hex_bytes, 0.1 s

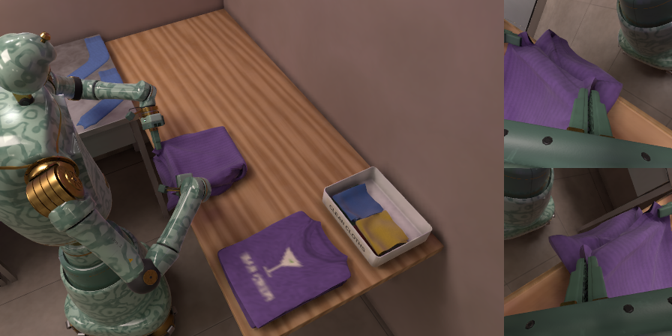R -291 1125 845, -43 74 53, -14 -63 77, 3. L -398 1124 1063, 19 73 -66, -55 63 55, 3. Base. Camera 1984, -3 77 64, 100 3 0

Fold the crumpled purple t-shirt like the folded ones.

8087D282D8247F0805FFB8028288247E0812800FEC800800800
